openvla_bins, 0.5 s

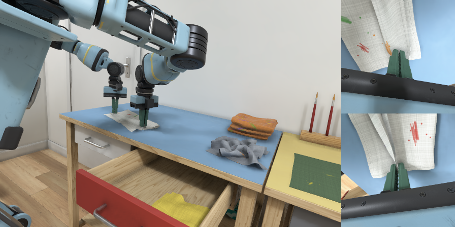R -117 43 874, -9 97 23, 75 -9 65, 4. L -284 -14 1047, -9 97 23, -97 -3 -24, 2. Base. Camera 1058, 9 -97 -23

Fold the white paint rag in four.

130 134 132 128 128 128 14 129 133 132 128 128 128 11 128 128 128
